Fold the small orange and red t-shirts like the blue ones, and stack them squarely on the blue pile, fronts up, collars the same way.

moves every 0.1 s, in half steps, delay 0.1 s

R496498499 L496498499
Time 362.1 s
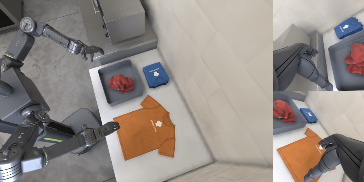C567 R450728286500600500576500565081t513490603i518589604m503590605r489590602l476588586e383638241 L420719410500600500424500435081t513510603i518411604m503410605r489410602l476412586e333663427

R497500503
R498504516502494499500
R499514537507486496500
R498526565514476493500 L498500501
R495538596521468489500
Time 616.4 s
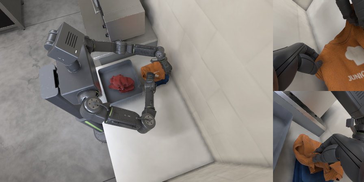C567 R512773396503595531508469595002t512532606i518546607m505548606r490547601l477540592e502713291 L548773411512597520447490584000t517455598i517444606m504451605r489454602l477452592e459719431

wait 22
R498496500 L498494500
R498486500e503482505 L498484500e502484499
R498470500e503466505 L498468500e502468499
R496450499e503450503 L496450501e502452500
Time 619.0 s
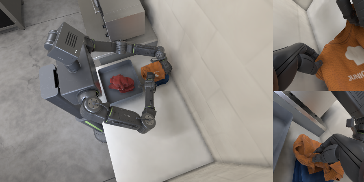C567 R512772396503595530508469595002t512532606i518546607m505548606r490547601l477540592e502713291 L548772411512597520447490584000t517455598i517444606m504451605r489454602l477452592e459719431

R496434499e504440501 L496434499e502442500
R496432499e502438500 L496432499e502440500
R498438500e501440502 L496436499m500513493e503440497
R498440500e501440502 L496438499e503440497
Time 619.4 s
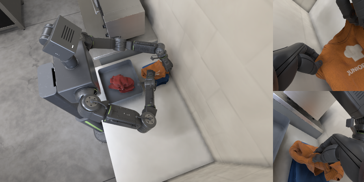C567 R512762396503595531508469595002t512532606i518546607m505548606r490547601l477540592e503705290 L548763411513597520447490584000t517455598i517444606m504451605r489454602l477452592e459711432

R498442500e501440504 L498440500e503440497
R496442499e501440502 L498442500e503440497
R496444499e501442504 L498446500e503442495
R496454499e501446506 L496454499e504444493
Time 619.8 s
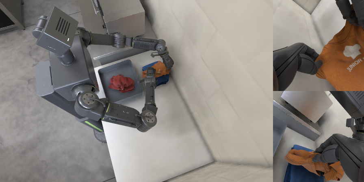C567 R512754396503595530508469595002t512532606i518546607m505548606r490547601l477540592e503696290 L548754411512597520447490584000t517455598i517444606m504451605r489454602l477452592e459702432

R496470499e500460508 Le504458491
Re501476506 L496484499
hold
hold
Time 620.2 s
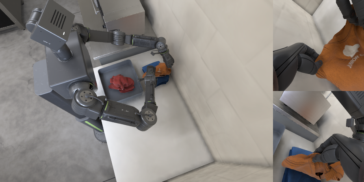C567 R512749396503595530508469595002t512532606i518546607m505548606r490547601l477540592e502689291 L548749411513597520447490584000t517455598i517444606m504451605r489454602l477452592e459695431

hold
hold
hold
R496484499502502500500 L494484499497500495500
R494468499504504499500 L492468498496498493500
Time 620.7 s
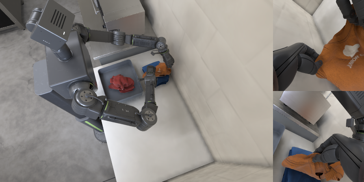C567 R512749396503595531508469595002t512532606i518546607m505548606r490547601l477540592e502689291 L548749411513597519447490584000t517455598i517444606m504451605r489454602l477452592e458695431

R491446496507508498500 L491446496491496487500
R489428495509512498500 L489428495487494485500
R487418493509514498500 L487416495486494482500
R489412493511514498500 L487410495486494480500
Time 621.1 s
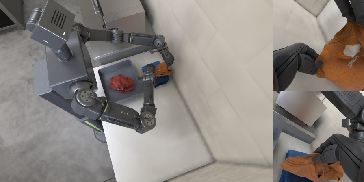C567 R511741395505594534512466593002t512532606i518546607m505548606r490547601l477540592e501690287 L547741410518597515444497583000t517455598i517444606m504451605r489454602l477452592e455697435

R487412493511514498500 L487410495484494480500
R489410493511516497500 L487410493484492480500
R489410493511516497500 L487410493484492480500
R489410493511516497500 L487410493484492480500
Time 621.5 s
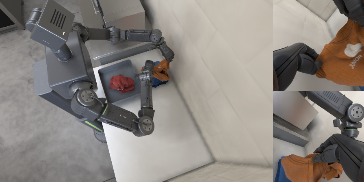C567 R510727395508592538519461590002t511532606i518546607m505548606r490547601l477540592e499692283 L546728409528595509442510581000t517455598i517444606m504451605r489454602l477452592e451698441

R487410493511514498500 L487410495484494480500
R487414493511514498500 L487414495484494482500
R489424495509512498500 L489424495487494485500
R491440496509510498500 L491440496489496487500
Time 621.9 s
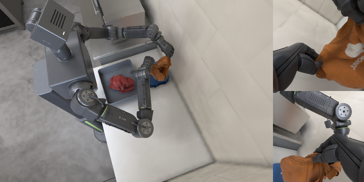C567 R509714394513590542525456586002t511533606i518546607m505548606r490547601l477540592e498692280 L544714408538592502441523577000t517455598i517444606m504452605r489454602l477452592e447698445

R495462497 L493460496
R497480497
Ll500501500
hold
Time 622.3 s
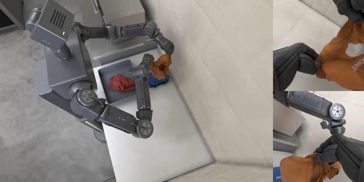C567 R508708393515588545528453584002t511533606i518546607m505548606r490547601l477540592e498692280 L544708407542591499441528575000t517455598i517444606m504452605r489454602l477452592e446698446

hold
hold
hold
hold
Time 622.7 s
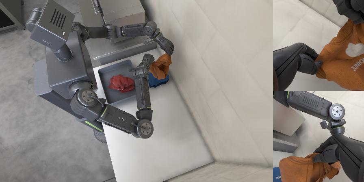C567 R508708393515588545528453584002t511533606i518546607m505548606r490547601l477540592e498692280 L544708407542591499441528575000t517455598i517444606m504452605r489454602l477453592e446698446

hold
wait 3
R502500490 L499502498500498498500
R507504479500498500500 L497506495
R515510465500494500500 L498512491
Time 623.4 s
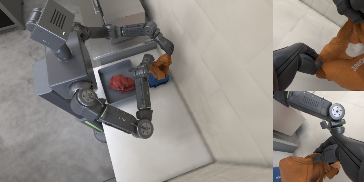C567 R509708393515588545528453584002t511533606i518546607m505548606r490547601l477540592e498692280 L544708407542591499441528575000t517455598i517444606m504452605r489454602l477453592e446698446

R522516452500492500500 L497514487500496500500
R526520443500490500500 L498516485
R527520441500490500500 L498518485500496500500
R524516446500492500500 L497516489
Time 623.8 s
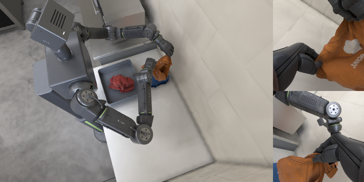C567 R512710386513588545524453585002t511533606i518546607m505548606r490547601l477540592e497688273 L544710406543590500439529574000t517455598i517444606m504452605r489454602l477453592e445699445

R519512457500494500500 L496514491500498500500
R511508474 L497508495500498500500
hold
hold
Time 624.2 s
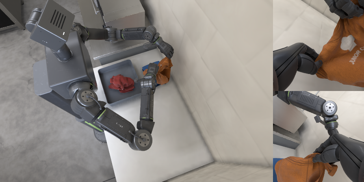C567 R515713379511588546522453586002t511533606i518546607m505548606r490547601l477540592e496683266 L544713404542591501439528574000t517455598i517444606m504452605r489454602l477453592e445701444

R498498500
hold
hold
hold
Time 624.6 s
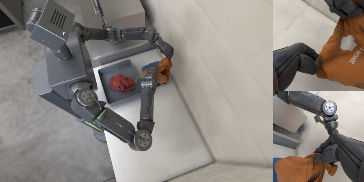C567 R516713379511588546521453586002t511533606i518546607m505548606r490547601l477540592e496683265 L544713404542591501438528573000t517455598i517444606m504452605r489454602l477453592e445701444

hold
hold
hold
hold
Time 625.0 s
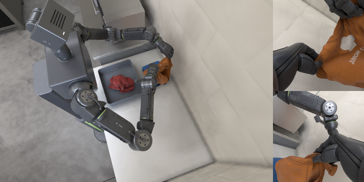C567 R515713379511588546521453586002t511533606i518546607m505548606r490547601l477540592e496683265 L544713404542591501438528573000t517455598i517444606m504452605r489454602l477453592e445701444

hold
hold
hold
hold
hold
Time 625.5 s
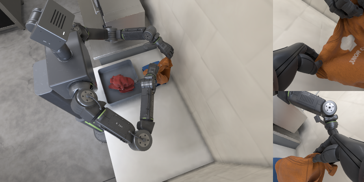C567 R515713379511588546521453586002t511533606i518546607m505548606r490547601l477540592e496683265 L544713404542591501438528573000t517455598i517444606m504452605r489454602l477453592e445701444

hold
Re497508503
Re484534504
Re471560509
Re459582517
Re449592525
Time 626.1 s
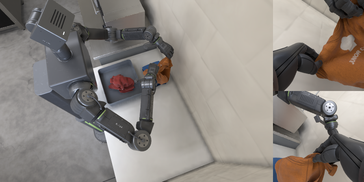C567 R515712379511588546521453586002t511533606i518546607m505548606r490547601l477540592e494686266 L544713404542591501438528573000t517455598i517444606m504452605r489454602l477453592e445701444

Re442598535
Re435602546
Re428604559
Re434588560
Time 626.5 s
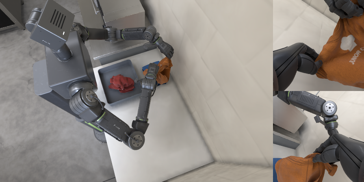C567 R515712379511588546521453586002t511533606i518546607m505548606r490547601l477540592e483705272 L544713404542591501438528573000t517455598i517444606m504452605r489454602l477453592e445701444

hold
hold
hold
hold
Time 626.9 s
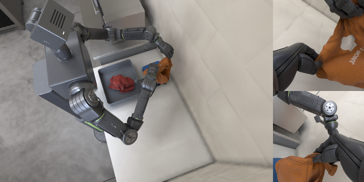C567 R515713379511588546521453586002t511533606i518546607m505548606r490547601l477540592e477712277 L544713404543591501438528573000t517455598i517444606m504452605r489454602l477453592e445701444

hold
hold
B498495493
B494486479
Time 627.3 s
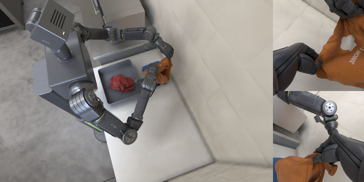C567 R516713379511588545522453586002t511533606i518546607m505548606r490547601l477540592e477712276 L544713403543591500439529574000t517455598i517444606m504452605r489454602l477453592e445701443

B489474462
B484465446
Lt503472477 B480457435
B478453428
